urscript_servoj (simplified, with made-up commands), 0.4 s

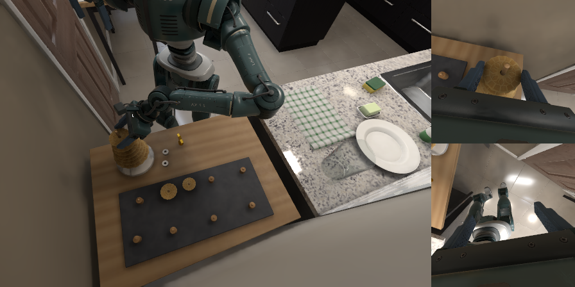R joints -15 134 55 138 -39 78 -110, 234 -169 364, 0 0 -100, 0 -100 0, 110. L joints 71 54 -84 121 49 -44 -144, 493 91 193, 57 -52 -64, -68 -74 0, 67. Torso joints 489. Base. Camera 647 490 758, -45 -17 -88, -47 88 7
right: servoj([-0.2591, 2.3318, 0.9604, 2.4090, -0.6756, 1.3589, -1.9238])
right: rq_move(0)
left: servoj([1.2415, 0.9369, -1.4610, 2.1102, 0.8495, -0.7655, -2.5066])
left: rq_move(99)
set_torso([0.489])
set_base([0.000, 0.000, 0.0000])

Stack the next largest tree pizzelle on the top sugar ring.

left: servoj([1.2045, 0.9338, -1.4727, 2.0958, 0.8022, -0.7383, -2.4968])
left: rq_move(68)
